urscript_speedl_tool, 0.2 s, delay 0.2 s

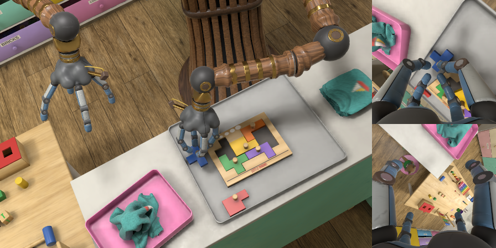R -527 1105 722, -16 91 -37, -86 -32 -40, 195, tips 0 -110 179, 109 0 179, 0 109 179, -109 0 179. L -174 1326 657, -20 91 -36, -31 29 91, 31, tips 0 25 179, 25 0 178, 0 -25 179, -25 0 179. Camera 2202, -14 86 49, 99 16 0

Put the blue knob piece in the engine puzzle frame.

speedl(in_tool([0.000, 0.000, 0.000, 0.00, 0.00, 0.00]), a=5) # right
rq_move(0) # right
set_thumb([0.000, 0.000, 0.000]) # right
set_index([0.000, 0.000, 0.000]) # right
set_middle([0.000, 0.000, 0.000]) # right
set_ring([0.000, 0.000, 0.000]) # right
speedl(in_tool([0.002, 0.002, 0.000, 0.00, 0.00, 0.00]), a=5) # left
rq_move(214) # left
set_thumb([0.000, 0.000, 0.000]) # left
set_index([0.000, 0.000, 0.000]) # left
set_middle([0.000, 0.000, 0.000]) # left
set_ring([0.000, 0.000, 0.000]) # left
